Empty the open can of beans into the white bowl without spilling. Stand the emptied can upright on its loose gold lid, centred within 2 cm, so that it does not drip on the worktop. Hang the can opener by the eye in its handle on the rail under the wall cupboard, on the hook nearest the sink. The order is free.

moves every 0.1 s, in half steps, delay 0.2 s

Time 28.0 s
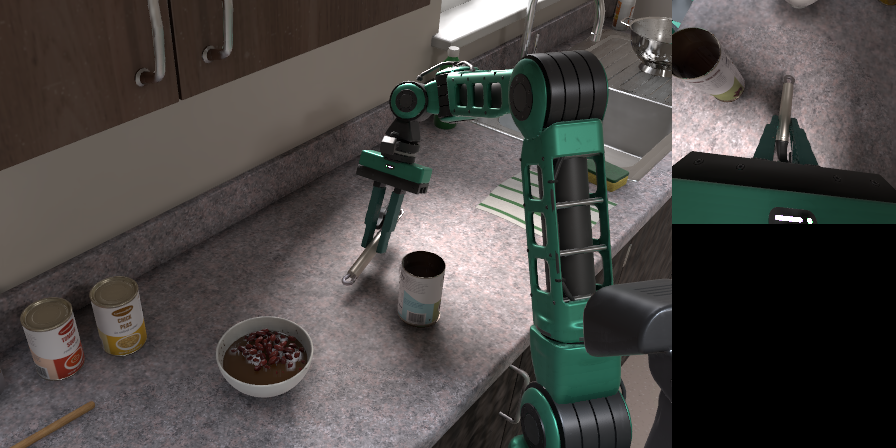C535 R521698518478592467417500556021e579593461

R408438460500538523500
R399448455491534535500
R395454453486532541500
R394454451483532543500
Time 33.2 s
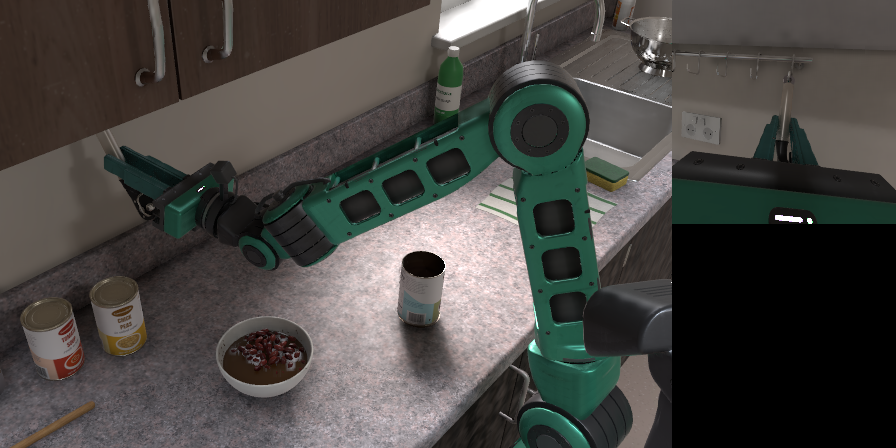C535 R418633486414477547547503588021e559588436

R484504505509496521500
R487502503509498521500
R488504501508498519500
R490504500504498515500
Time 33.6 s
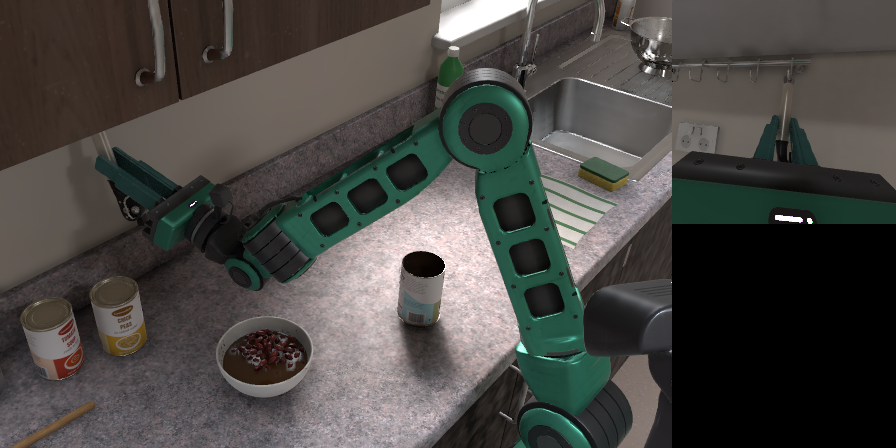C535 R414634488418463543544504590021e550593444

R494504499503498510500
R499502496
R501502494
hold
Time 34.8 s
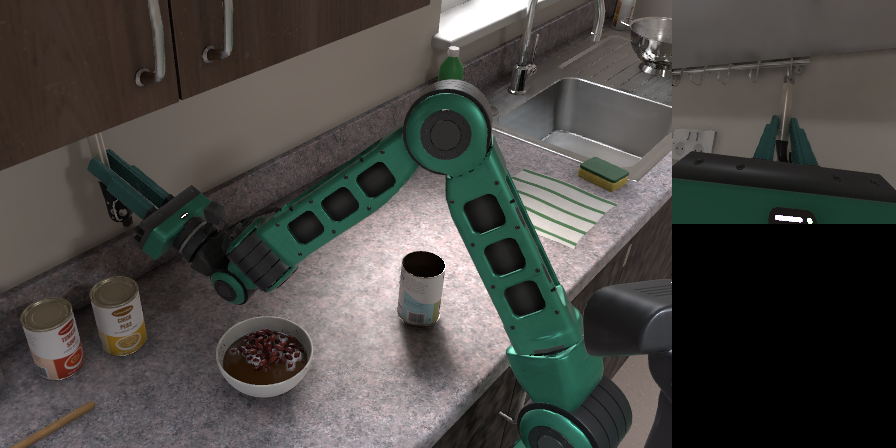C535 R411636489422452539542506591021e542599450

hold
R504498495498500501535
hold
hold
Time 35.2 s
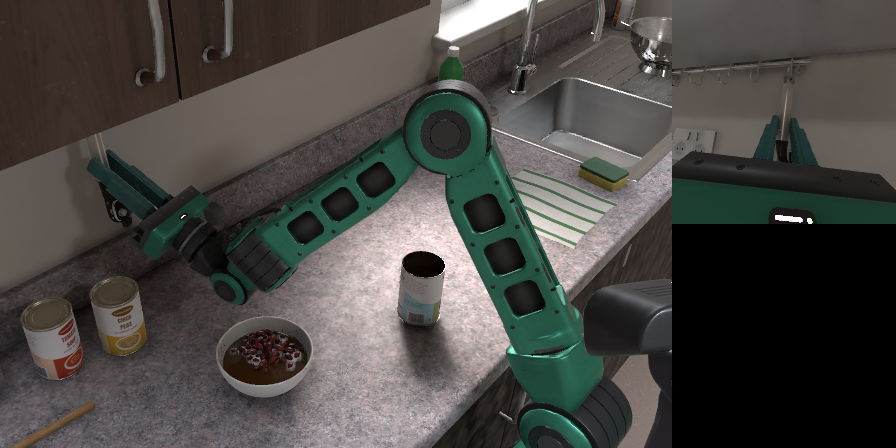C535 R411636489422452539542506591021e542599450

hold
hold
hold
hold
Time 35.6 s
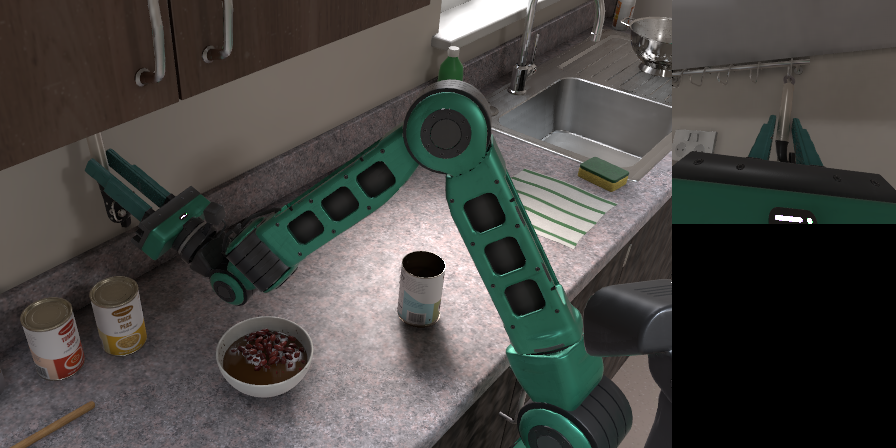C535 R411636489422452540542506591045e542600451

hold
R508498494
R516498488499500498500
R530498479499498496505
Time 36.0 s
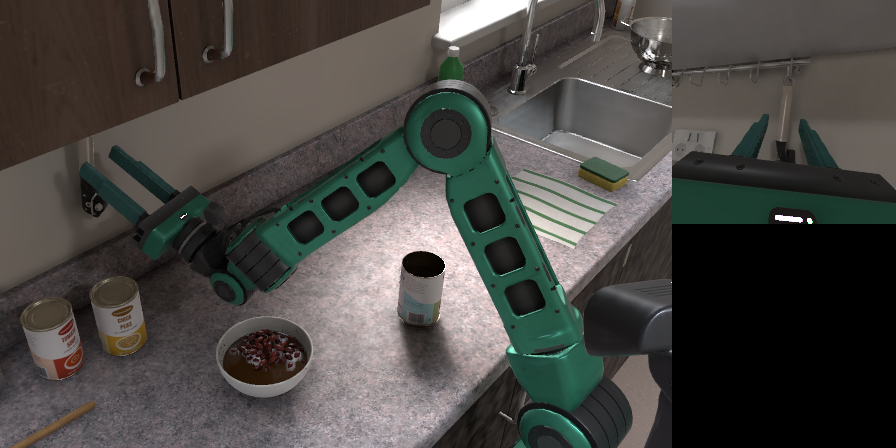C535 R411636489422452540542506591056e542600451

R544498471498496494500
R557496463497494492511
R565496460495494491500
R570492453494494489505
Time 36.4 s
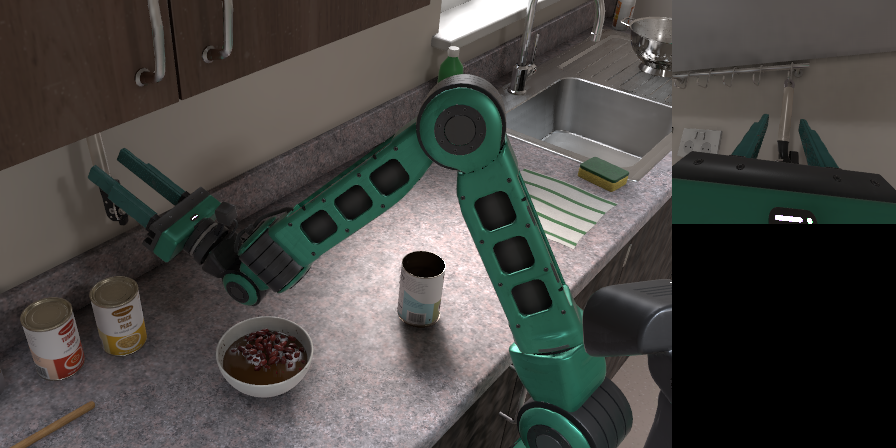C535 R416636486420454538540506591056e547596448

R565494460494496489500
R551496465497498492503
R536498475498500494500
R519498482
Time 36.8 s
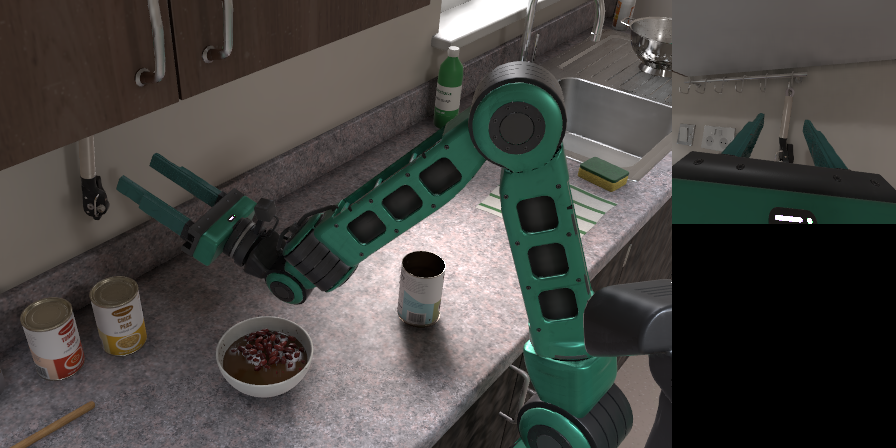C535 R430635478415462536537506593072e561588435

R510498487
hold
hold
hold
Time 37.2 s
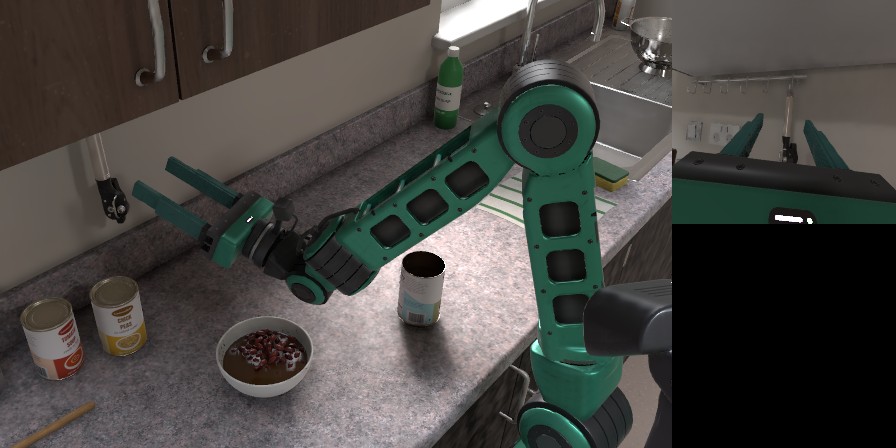C535 R435635476414464536537506593075e566585430

hold
hold
R501498494
hold
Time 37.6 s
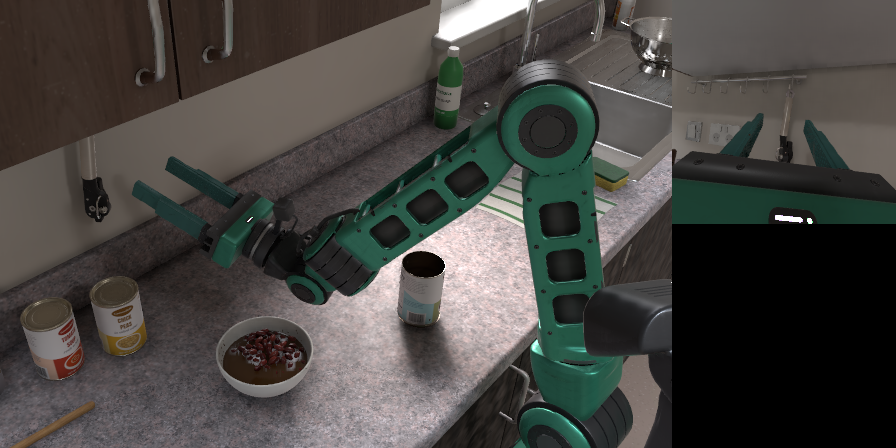C535 R435635476414464536537506593075e566586430

hold
hold
hold
hold
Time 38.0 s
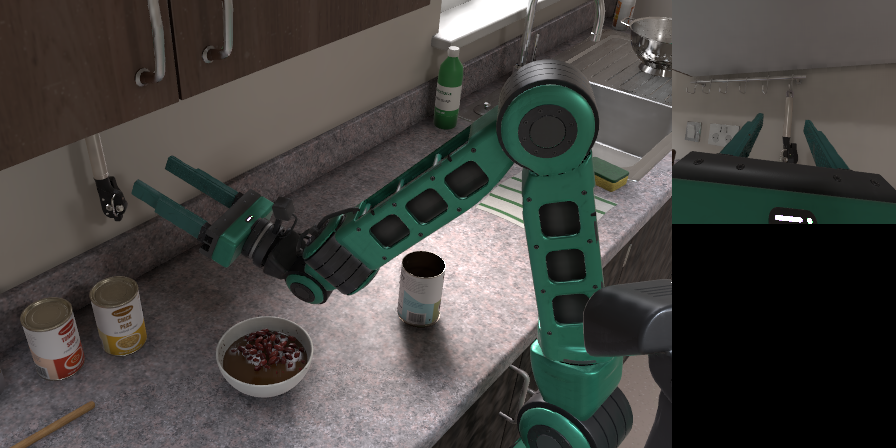C535 R435634476414464537537506593075e566586430

hold
hold
hold
hold
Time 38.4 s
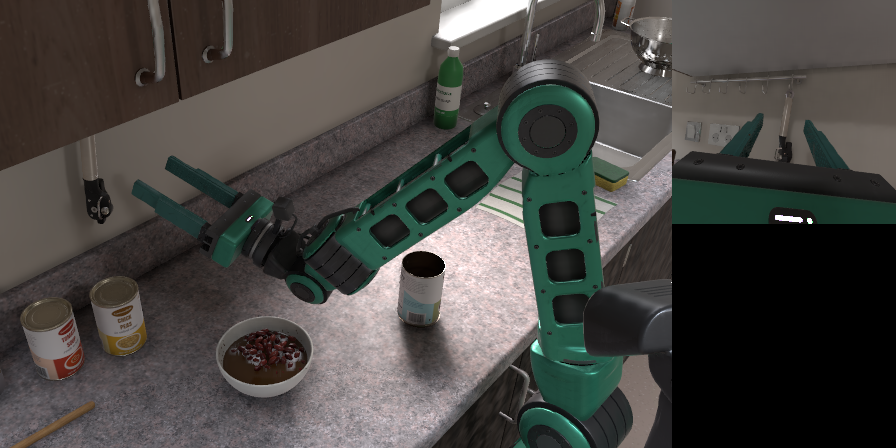C535 R435634476414464537537506593075e566586430

hold
hold
hold
hold
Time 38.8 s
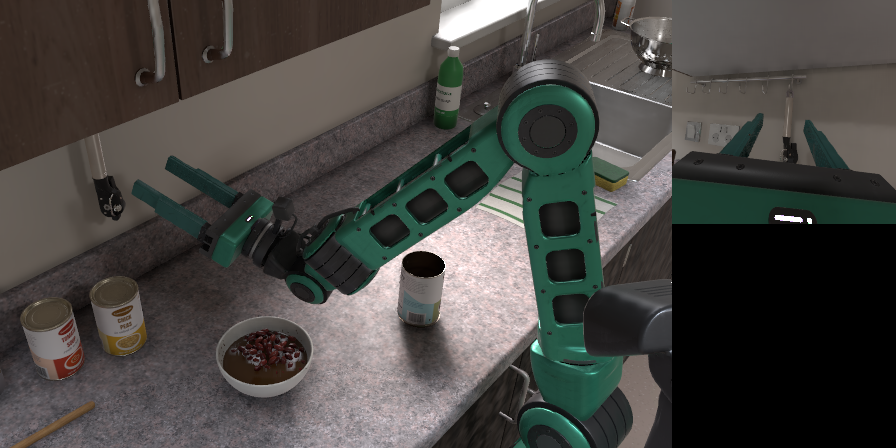C535 R435634476414464537537506593075e566586430

hold
hold
hold
hold
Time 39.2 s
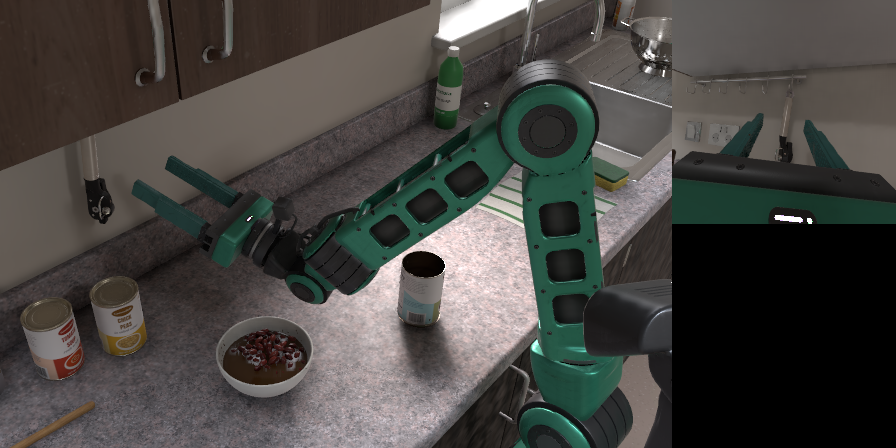C535 R435634476414464537537506593075e566586430

hold
hold
hold
hold
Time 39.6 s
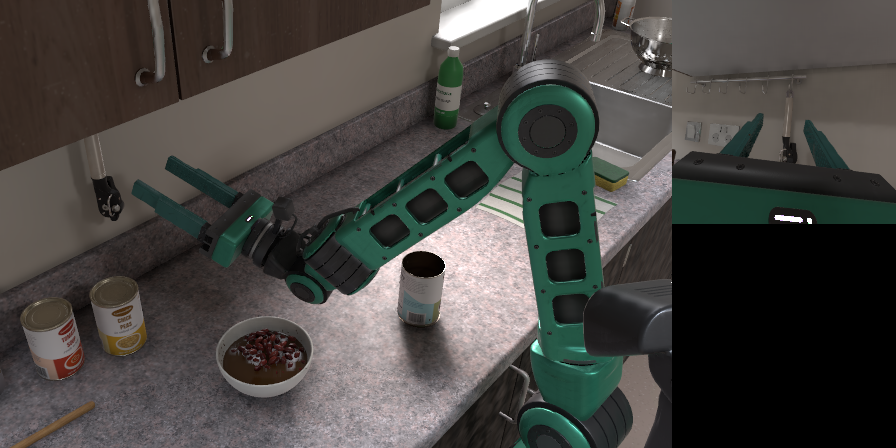C535 R435634476414464537537506593075e566586430

hold
hold
hold
hold
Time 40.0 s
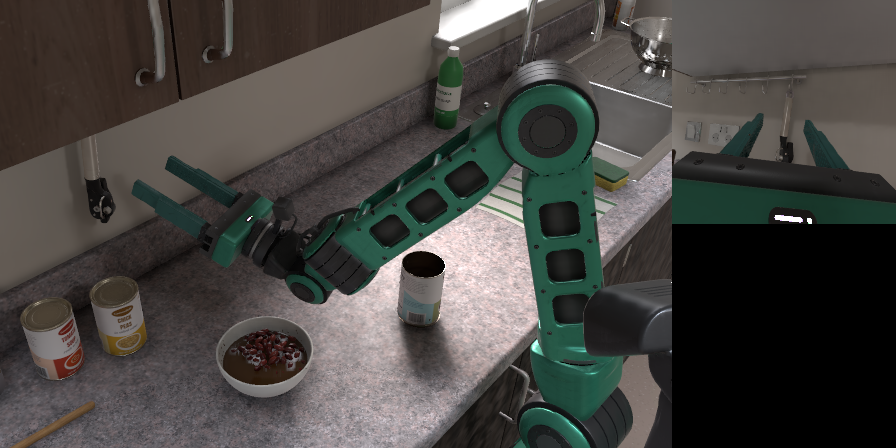C535 R435634476414464537537506593075e566586430

hold
hold
hold
hold
